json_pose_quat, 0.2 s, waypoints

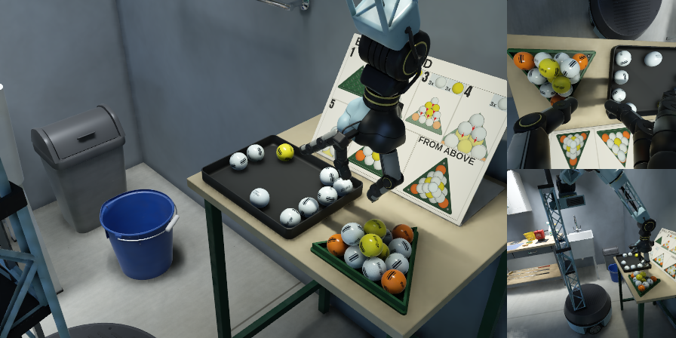R 430 -499 137, 4 14 -99, 25 96 15, 46, tips 0 -36 176, 30 121 160, 0 34 178, -30 118 163. Camera -353 -851 736, 66 51 -56, 59 -80 -3
{"arm": {"position": [0.430, -0.499, 0.137], "rotation": [0.009, 0.127, 0.989, 0.073], "gripper": 0.046, "thumb": [0.000, -0.036, 0.176], "index": [0.030, 0.121, 0.160], "middle": [0.000, 0.034, 0.178], "ring": [-0.030, 0.118, 0.163]}}

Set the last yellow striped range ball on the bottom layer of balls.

{"arm": {"position": [0.455, -0.454, 0.137], "rotation": [0.011, 0.155, 0.985, 0.076], "gripper": 0.047, "index": [0.030, 0.126, 0.156], "ring": [-0.030, 0.124, 0.157]}}
